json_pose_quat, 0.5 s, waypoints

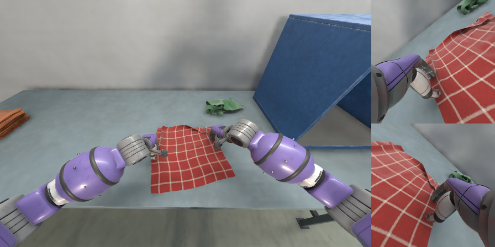R 529 -139 818, 3 1 -100, 97 24 3, 40, tips 15 19 124, 21 74 125, 4 74 125, -13 75 122. L 478 138 817, 4 0 -100, -100 -7 -4, 40, tips 15 -19 125, 21 -74 126, 4 -74 126, -13 -74 122. Base. Head 0 45. Camera 171 0 1306, 71 0 -71, 0 -100 0
{"right": {"position": [0.529, -0.139, 0.818], "rotation": [0.010, 0.615, 0.788, 0.013], "gripper": 0.040, "thumb": [0.015, 0.019, 0.124], "index": [0.021, 0.074, 0.125], "middle": [0.004, 0.074, 0.125], "ring": [-0.013, 0.075, 0.122]}, "left": {"position": [0.478, 0.138, 0.817], "rotation": [0.013, -0.732, 0.681, -0.012], "gripper": 0.040, "thumb": [0.015, -0.019, 0.125], "index": [0.021, -0.074, 0.126], "middle": [0.004, -0.074, 0.126], "ring": [-0.013, -0.074, 0.122]}, "base": [0.000, 0.000, 0.000], "head": [-0.001, 0.784]}

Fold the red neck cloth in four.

{"right": {"position": [0.529, -0.139, 0.813], "rotation": [0.011, 0.615, 0.788, 0.014], "middle": [0.004, 0.075, 0.125], "ring": [-0.012, 0.074, 0.121]}, "left": {"position": [0.478, 0.139, 0.813], "rotation": [0.013, -0.732, 0.681, -0.013], "thumb": [0.015, -0.019, 0.124], "middle": [0.004, -0.075, 0.125]}}
